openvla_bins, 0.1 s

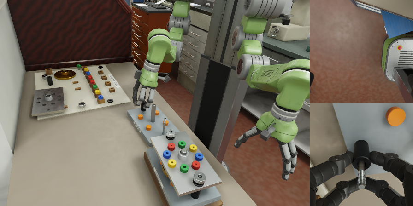R -61 0 859, -30 85 44, 32 52 -79, 16, tips 19 -15 146, 18 16 146, -18 6 143, -18 -5 142. L 319 157 630, -7 84 54, -64 -45 63, 126, tips 18 74 147, 18 -74 147, -18 -74 147, -18 74 147. Base. Camera 520, 7 -84 -53

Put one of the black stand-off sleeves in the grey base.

128 127 128 128 128 128 1 128 123 131 128 135 132 128 132 130 128 124 130 128 128 128 128 128 128 255 128 128 128 128 128 128 128 128 128 128 128 128 128 128 128
